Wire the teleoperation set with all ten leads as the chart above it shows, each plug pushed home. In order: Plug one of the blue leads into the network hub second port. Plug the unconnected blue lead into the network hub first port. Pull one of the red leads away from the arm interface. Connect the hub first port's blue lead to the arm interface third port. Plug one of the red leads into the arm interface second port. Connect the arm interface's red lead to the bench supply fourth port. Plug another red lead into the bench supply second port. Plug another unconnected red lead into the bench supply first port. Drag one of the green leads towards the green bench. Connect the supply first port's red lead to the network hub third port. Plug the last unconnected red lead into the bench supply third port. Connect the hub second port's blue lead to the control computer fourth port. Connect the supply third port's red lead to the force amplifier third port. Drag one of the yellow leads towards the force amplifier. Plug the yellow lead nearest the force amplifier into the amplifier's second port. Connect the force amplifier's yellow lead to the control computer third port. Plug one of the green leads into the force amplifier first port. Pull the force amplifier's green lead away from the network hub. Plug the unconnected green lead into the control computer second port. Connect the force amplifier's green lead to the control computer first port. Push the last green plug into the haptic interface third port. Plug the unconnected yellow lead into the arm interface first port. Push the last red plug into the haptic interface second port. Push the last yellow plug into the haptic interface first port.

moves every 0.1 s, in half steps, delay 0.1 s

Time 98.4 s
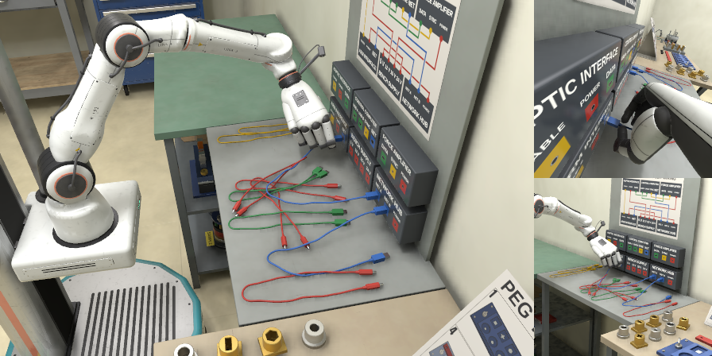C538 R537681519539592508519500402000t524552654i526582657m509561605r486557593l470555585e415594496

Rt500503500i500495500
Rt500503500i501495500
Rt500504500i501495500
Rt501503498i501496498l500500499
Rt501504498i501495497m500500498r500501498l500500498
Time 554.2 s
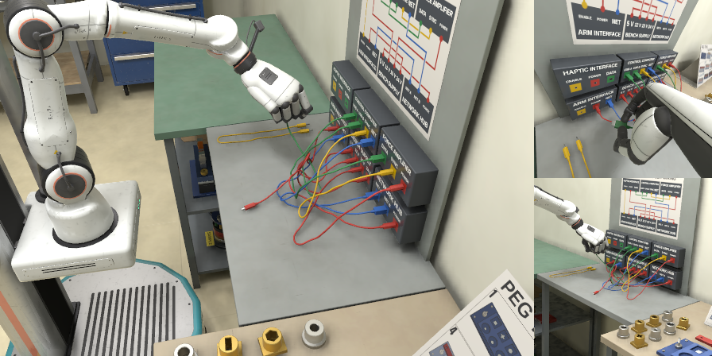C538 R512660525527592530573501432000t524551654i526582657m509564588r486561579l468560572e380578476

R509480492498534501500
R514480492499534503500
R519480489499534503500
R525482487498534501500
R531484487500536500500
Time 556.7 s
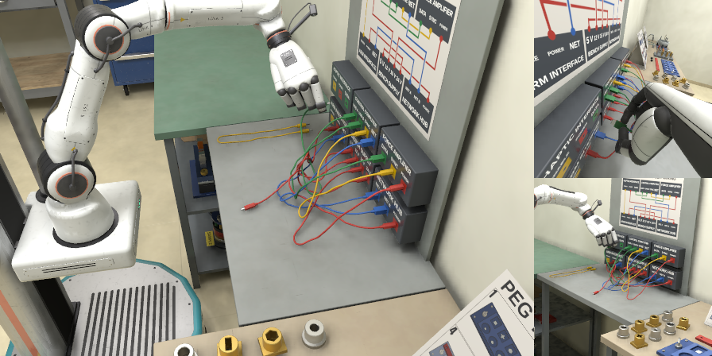C538 R528653520540591508518501402000t521551655i527579655m509564588r486562578l468560571e405587492

R463514510499470503500t505519489i503486492l501500501
R478510505499472503500t505521488i503483491
R486510502497470503500t505524486i502482489
R487510501497468503500t505525485i502481489
R486516504497468503500
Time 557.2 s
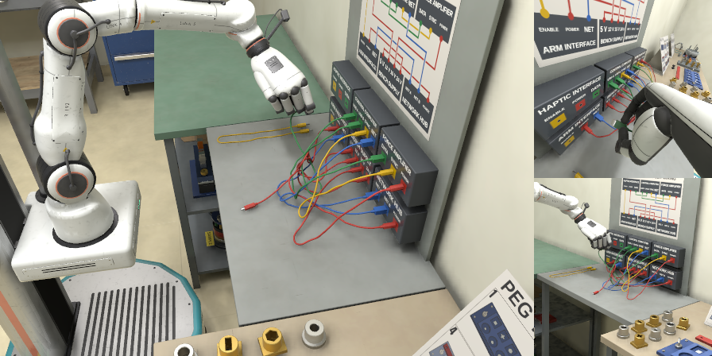C538 R519657523534592517546499411000t521551655i526578655m509564588r486562580l469560572e392581484

R483518505497468503500
R483520505497468503500
R485520504497468503500
R485520504497468503500
R485518504499468503500
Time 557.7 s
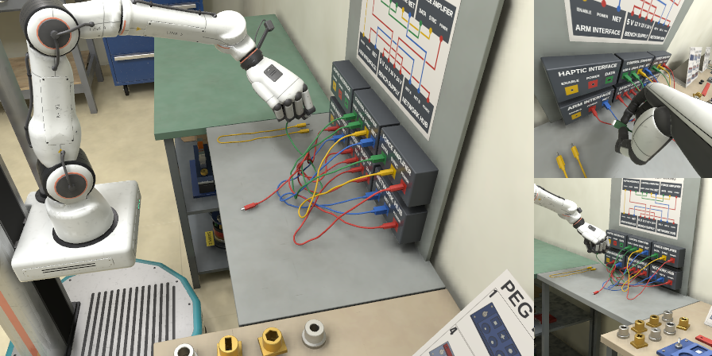C538 R514663525524594523572499430000t521551655i526578655m509564588r486562580l469560572e385579480

R485518504499468503500
R487518506497468503500
R487518506497468503500
R489518505497468503500
R488520507496468502500
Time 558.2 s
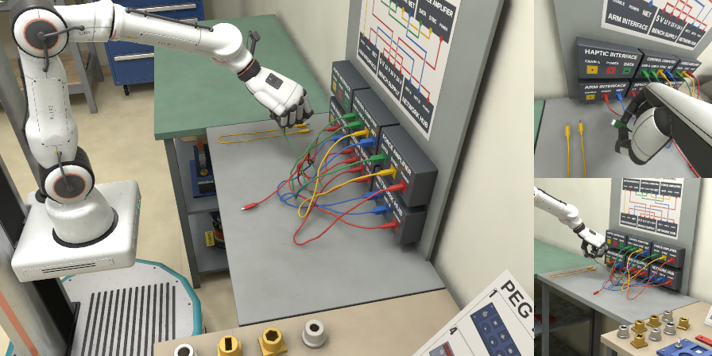C538 R510669528513596526590499456000t521551655i526578655m509564588r486562580l469560572e382578477

R486526508492468501500
R486528508492468501500
R489528509492468501500
R490528511491468499500
R490526511491470499500
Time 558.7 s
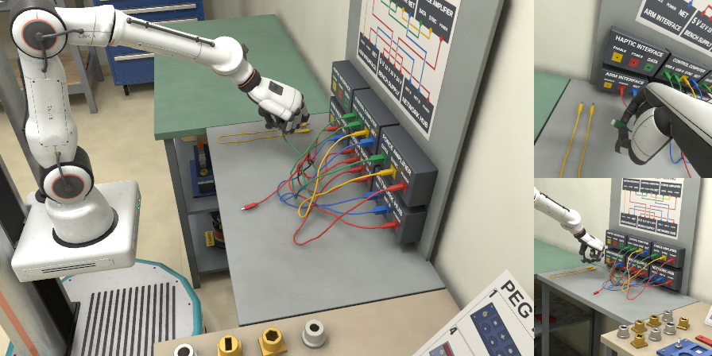C538 R507676530504598521599499486000t521551655i526578655m509564588r486562580l469560572e382578476

R491524508489470500500t506525484i504482490
R491526508490470502500
R491526510492468501500
R493522509494470501500
R493512505496482500500
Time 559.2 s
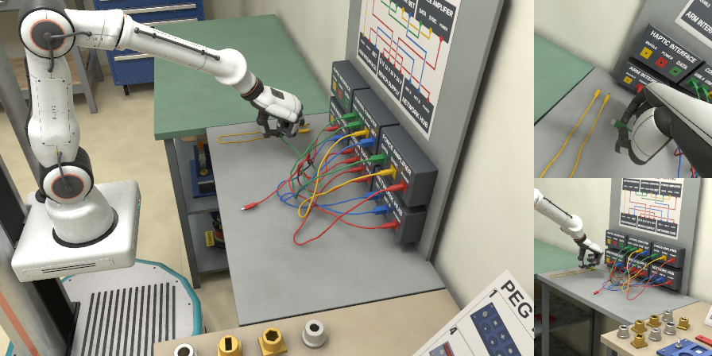C538 R504684533499599511599499516000t521551655i526578655m509564588r486562580l469560572e386579477

R496502502
Rt505523485i503484492r500500499
Rt505519487i503488494m500501499r500500498l500500499
R497500497501500502500t504515490i501492497m500501498r499501497l500501498
R481504495503496507500t504513492i501495499r499501498
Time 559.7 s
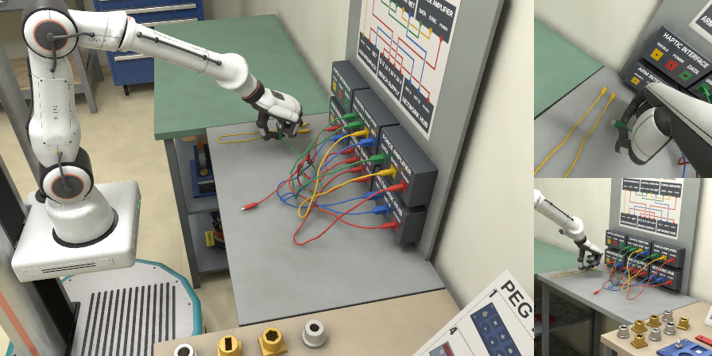C538 R503685534499600509597499524000t522551655i527578655m509564588r486562579l469560572e387579478

R465508493505492511500m500499500l501500500
R458508494504490514500m500499501r500499501l501499501
R456508495504490514500t504515490i501491496m500499502
R458508494504490515500t504518489i501489495
R461508495504490515500t505520487i502487493l501500501
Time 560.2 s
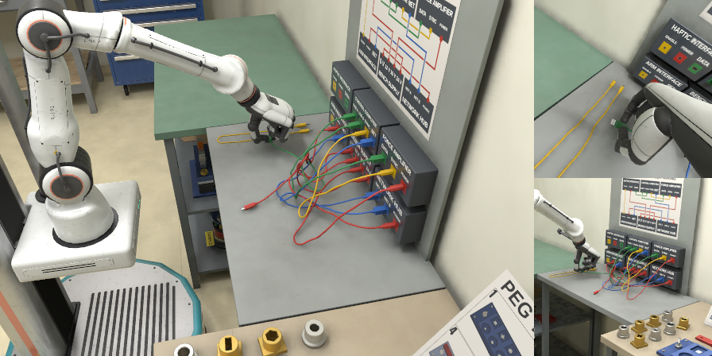C538 R494688533488599511595508531000t522551655i527579656m509564588r485561578l468560571e384579476

R470508496502492510500t505522485i503485492
R478506494t505522486i503485493
R482508493501500502500t505520488i502488495
R484510494t504515490i501492497m500501499r500501499l500500499
R491510495t503513492i500494499
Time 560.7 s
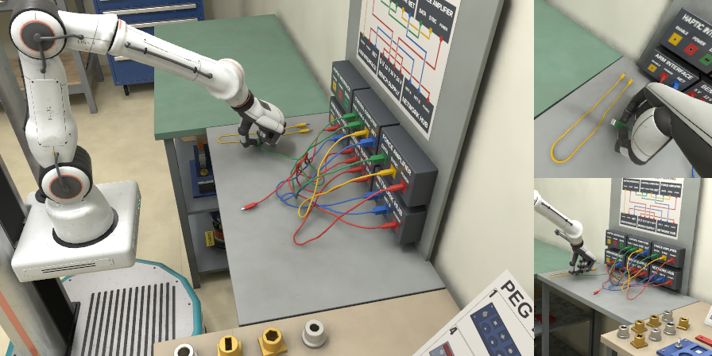C538 R486690531481597512592514536000t522551655i527579656m509564589r485561579l468560572e382578475

R497508497t503513491l501500500
Ri500494498
hold
Rm500499501r500500501
hold
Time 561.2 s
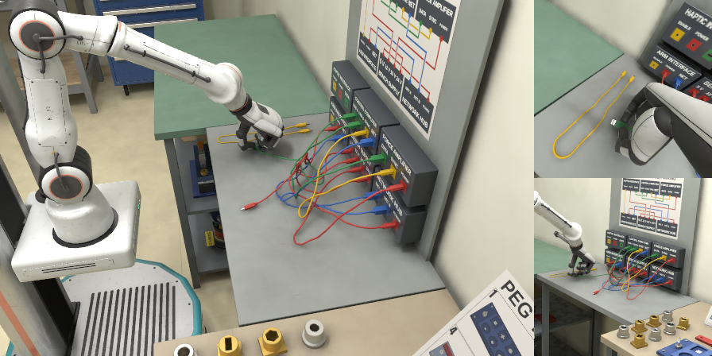C538 R485692531481597512592514536000t521552654i526581657m509565588r486562578l469560571e382578475

Rt503511494i501493497
Rt501504498i500497499m500501500r500500499
Rt500499500i500501500m500501499l500500499
Rt500499500l500500499
Rt500498500i500502500l500501500
Rt501498500i500502500l500500501
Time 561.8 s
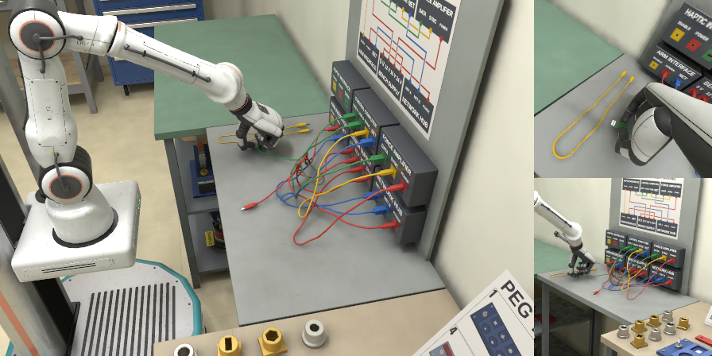C538 R485692531481597512592514536001t521550654i526582657m509565588r486562578l468560571e382578475

Rt500495500i499505500m500500501r500500501
Rt501496500i499505499m500499507r500499505l501498505
Rt502497500m500499508r500495507l502497507
Rm500497511r500498507l502497509
Rm500498510r500496506l501499505
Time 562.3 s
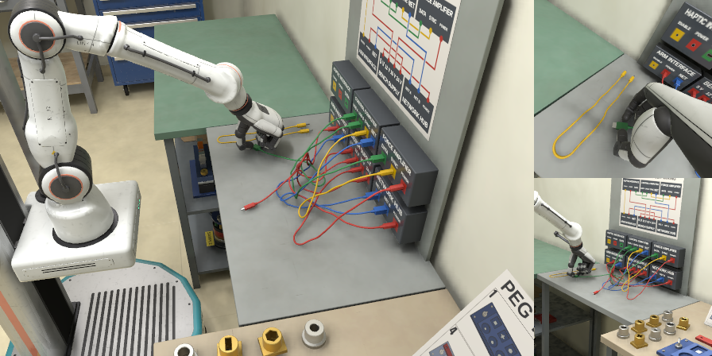C538 R485692531481597512592514536009t523546654i525588656m509563595r486558584l469557577e382578475

Rm500498506r500497505l500501504
Rm500500503r500498504l500500502
R497498499510498498500m500501503r500500503l500500502
R497498499522498495500t501500500r500501502
R498496494528498494500r500501502l501499502
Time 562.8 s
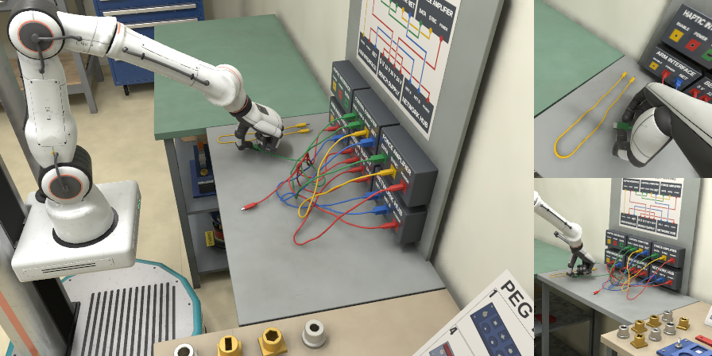C538 R485692531481597517592511537008t524545654i525588656m509561604r486556591l469557583e382578475

R498496494531496495500r500501502l501499501
R500496496529496496500l501499501
R503496497516498497500
R499498498506500499500
hold
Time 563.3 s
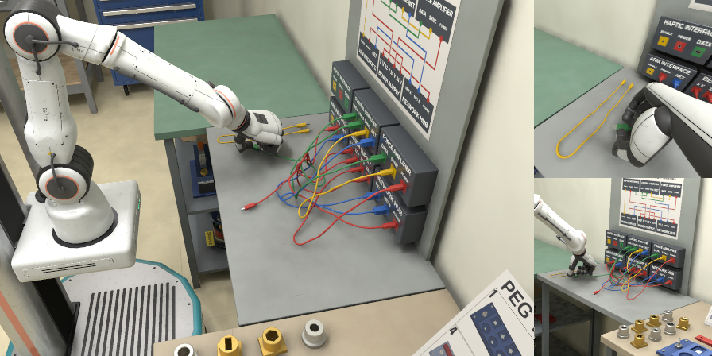C538 R485691532484592536591500541008t524545654i525588656m509562605r486557594l470556584e382578473

hold
R503500497501486497500
R505500496503472497500
R507504495503468497500
R507508495503468497500
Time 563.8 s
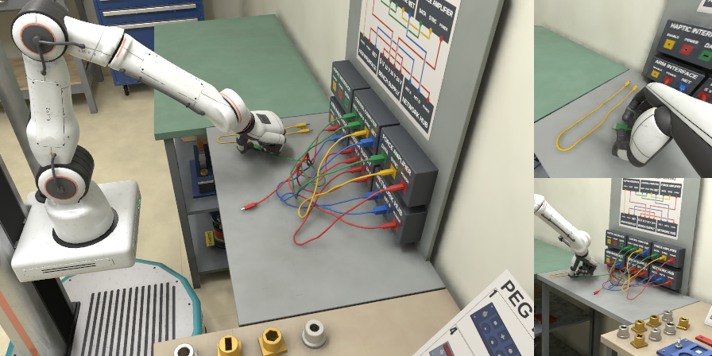C538 R486691531481592535585498553008t524545654i525588656m509562605r486557594l470555584e385579473

R503512497504480498500
R499514498
R497508499500500500500
Rt500500501
hold
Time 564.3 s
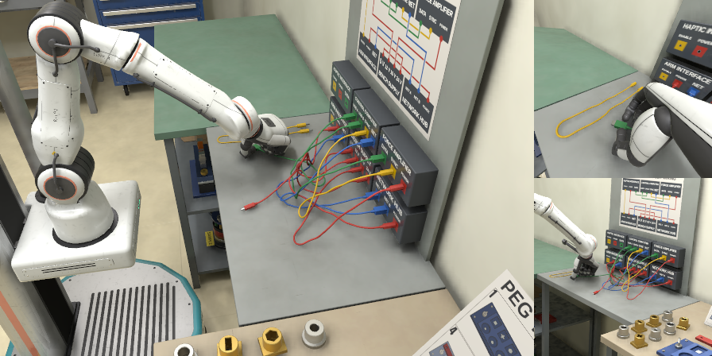C538 R486693531478592534578496563008t525546653i525588656m509562605r486557594l470555584e393580474

Rt499500502
Rt499501501i500497500
Rt499504501i500495500
R498504501
Ri500495500
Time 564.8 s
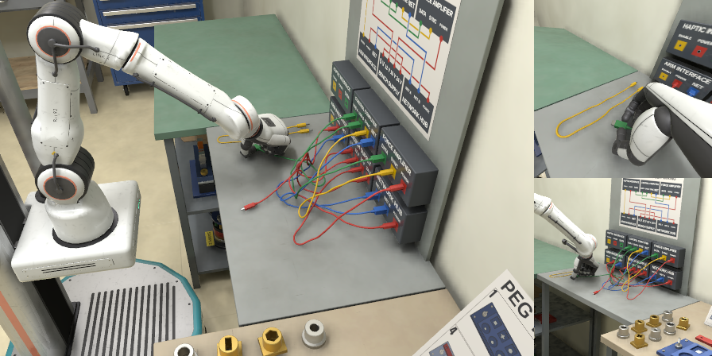C538 R486693531478592534578496563004t525548654i525585657m509562605r486557594l470555584e393580474

Rt499498501i500499500
Rt500502499i501496498m500500499r500501499l500500499
Rt501507496i502491495m500499495r500500496l500500496
Rt501512495i502488494l501501496
Rt501512495i502488494m500500495r500500496l501501496
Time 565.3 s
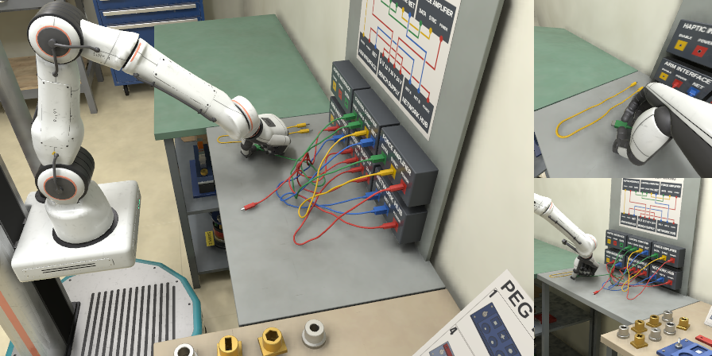C538 R486693531478592533578496563001t525550653i526582656m509561602r486557591l470556582e393580474

Rm500500495r500500496l501501496
Rr500500496
Rm500500496r499501496l500501497
Rm500500496r499501496l500501497
hold
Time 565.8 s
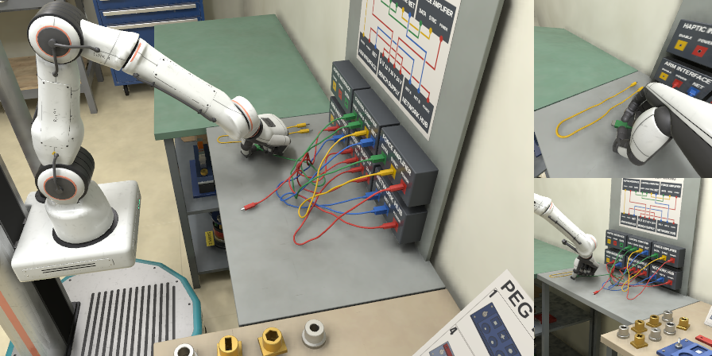C538 R486693531478592534578496563000t525550653i526581656m509561595r486557585l470557577e393580474

Ri502488495m500501496r500501496l500501497
hold
hold
R499488498t502519492i504482490m500501499r499502499
R499472498t502523489i504478487
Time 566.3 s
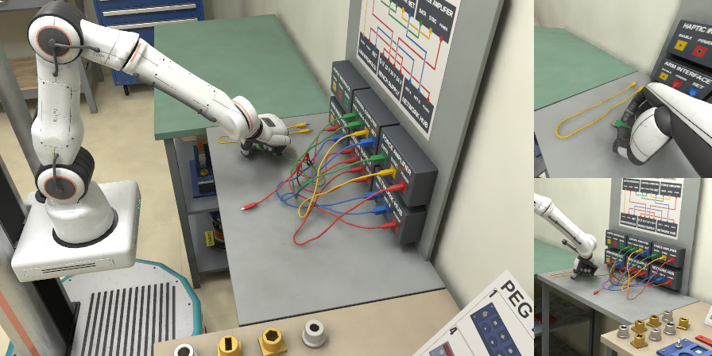C538 R486693531478592533578496563001t525550653i526581656m509563590r486558581l469559573e393580474

R503466497500504500500t502520491i502481489m500501498r500502499l500501499
R506468493500510500500t501516493i496485492m500501497r500502498l500501498
R509474490501520502500t502513495i500487493
R510480487499530503500t503512495m500501499r499502498
R513480484499534503500t503513494i503487493m500500501r500501499
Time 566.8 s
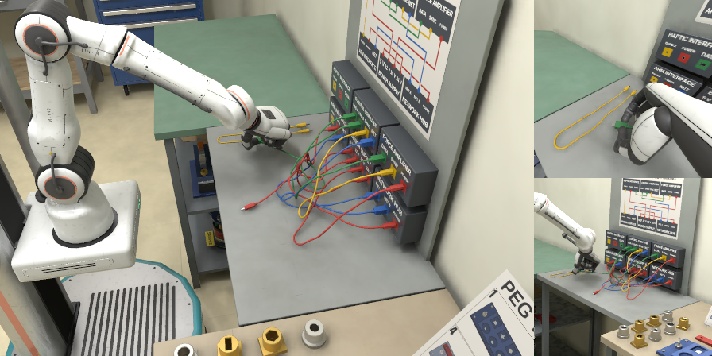C538 R488686529481591536585497553001t523551654i526581657m509564587r486561579l469560571e387579473

R516476482498534501500t503516493i503484492l501500501
R518474481498534501500t503518491i504482490r500500501
R521472482498534501500t503520490i504480488
R521472482496534502500t504523488i503478486
R520472485496534502500t504524487i501477485
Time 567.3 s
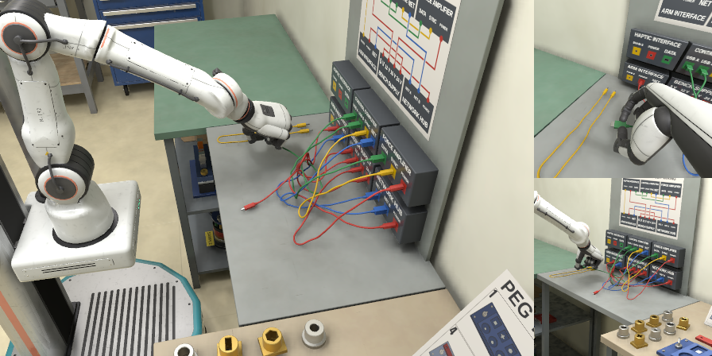C538 R494679525491591540597500523001t524551654i528581657m509564588r486562579l469560572e378578472

R516474491498532501500
R512478493500532500500i505477486
R509482496499530498500
R507484497497528499500
R509482496498528501500
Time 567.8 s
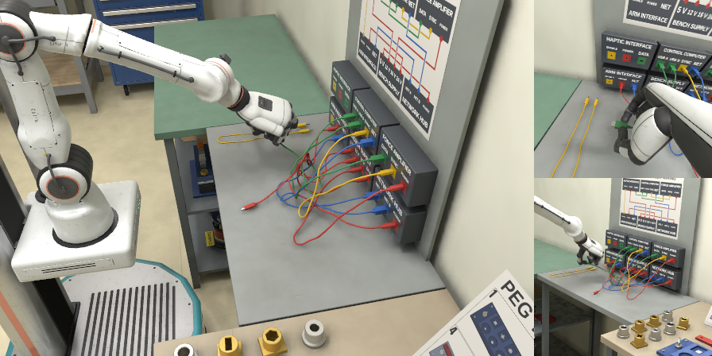C538 R498674523502591541600501492000t523551654i526581657m509564588r486562579l469560572e371578471

R514478496498528501500
R514476496497528499500
R515474496497532499500
R515472496498534501500
R517470495498536501500
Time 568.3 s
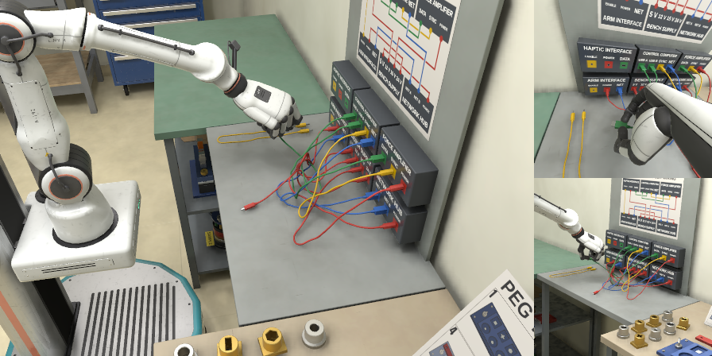C538 R503668521513591538593501464000t523551654i526581657m509564588r486562579l469560572e369578471

R517470495498536501500
R518474497497534499500
R516478497497534499500
R516480497498536501500
R516480497500536500500
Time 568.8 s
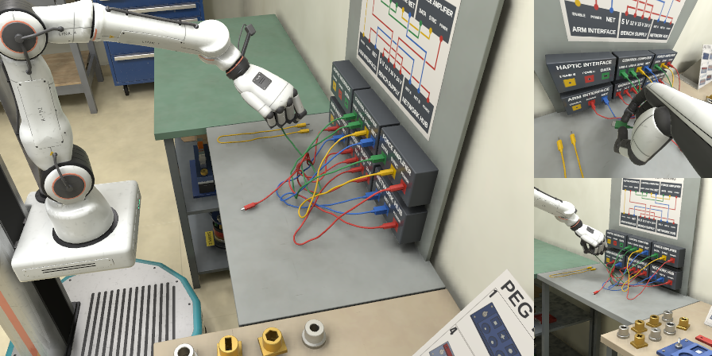C538 R508661520525592531576501435000t523551654i526581657m509564588r486562579l469560572e373578472

R518480497500534500500
R523480497498534501500
R530480498498536501500
R533480497500536500500
R535482496500534500500
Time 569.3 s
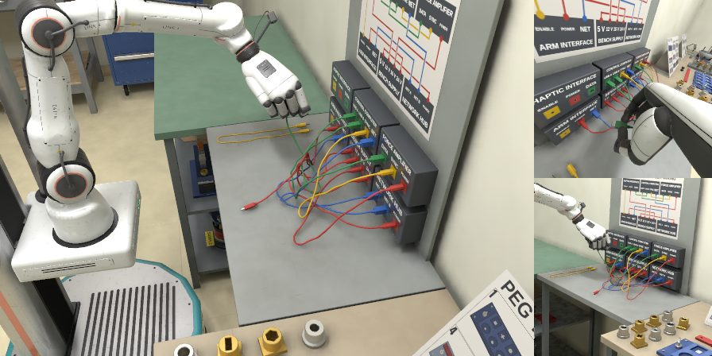C538 R515655519534591521550501413000t523551654i526581657m509564588r486562579l469560572e384579479

R536486498498534501500
R534488498498534501500
R532490499500536500500
R530490498502534499500
R530494500499530498500
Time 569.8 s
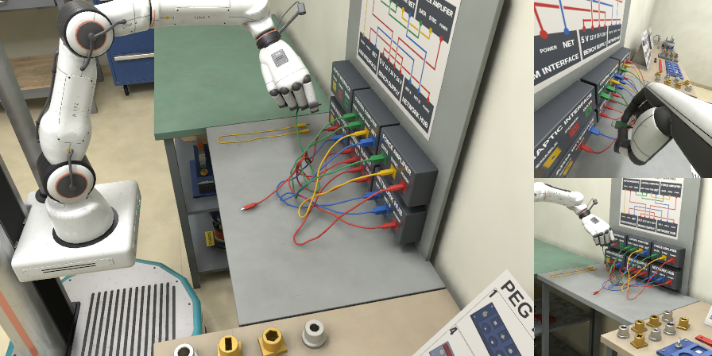C538 R525651518539592509519502402000t523551654i526581657m509564588r486562579l469560572e400584489

R533502501499518498500
R534510503500506500500
R522508499
hold
R497496499t505522489i505479487
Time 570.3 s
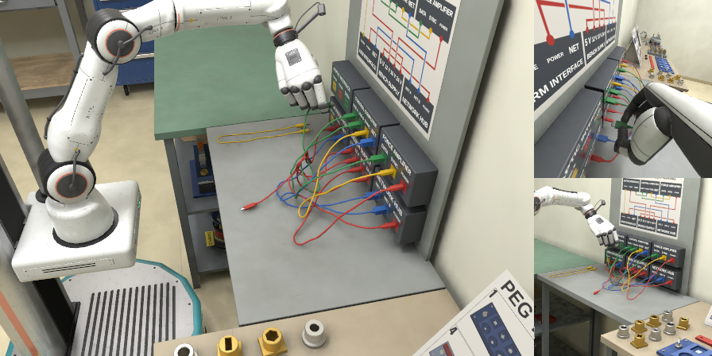C538 R533653519540592504507501400000t523551654i526581657m509564588r486562579l469560572e411591495

Rt504518492i503482490m500500499r500501498l500500499
Rt504513494i503486492m500501498r499501497l500501498
Rt503510496i502489495m500501499r499501498l500500499
R504498498
R517498499497500499500i502489494m500499501r500500501l501499501
